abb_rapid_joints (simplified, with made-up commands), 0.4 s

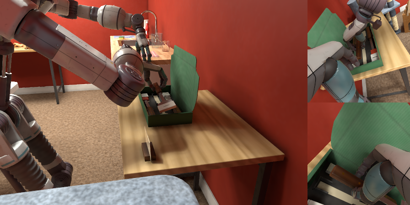R joints 65 -1 -85 93 -2 -101 84, 601 260 89, 24 -11 -96, 97 -7 25, 22, tips 21 34 153, 29 75 155, 5 77 154. L joints 56 83 -54 98 119 -64 -73, 548 497 191, 0 0 -100, -26 96 0, 93, tips 22 -1 153, 30 -115 155, 5 -115 155. Torso joints 536. Base. Camera 378 -942 502, 15 91 -38, 99 -17 -1
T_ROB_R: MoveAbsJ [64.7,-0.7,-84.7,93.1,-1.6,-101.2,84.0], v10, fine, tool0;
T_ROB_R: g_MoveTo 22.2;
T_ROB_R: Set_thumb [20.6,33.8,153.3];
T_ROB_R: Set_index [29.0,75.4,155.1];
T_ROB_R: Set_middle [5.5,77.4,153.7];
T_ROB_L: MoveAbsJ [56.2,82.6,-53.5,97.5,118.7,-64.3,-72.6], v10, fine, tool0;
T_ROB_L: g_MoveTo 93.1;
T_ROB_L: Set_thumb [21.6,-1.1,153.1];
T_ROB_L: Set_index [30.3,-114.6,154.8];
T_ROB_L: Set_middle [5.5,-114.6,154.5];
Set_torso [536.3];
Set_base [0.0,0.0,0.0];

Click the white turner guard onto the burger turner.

T_ROB_R: MoveAbsJ [64.5,-4.1,-86.9,85.4,0.3,-101.2,80.1], v150, fine, tool0;
T_ROB_R: g_MoveTo 7.2;
T_ROB_R: Set_thumb [23.9,66.8,142.3];
T_ROB_R: Set_index [28.8,53.1,146.1];
T_ROB_R: Set_middle [6.4,68.2,149.9];
T_ROB_L: MoveAbsJ [56.1,82.6,-53.6,97.7,118.5,-64.2,-72.3], v10, fine, tool0;
T_ROB_L: g_MoveTo 92.8;
T_ROB_L: Set_thumb [21.5,-1.4,153.1];
T_ROB_L: Set_index [30.3,-114.4,154.8];
T_ROB_L: Set_middle [5.5,-115.3,154.5];
Set_base [-0.2,0.0,0.0];
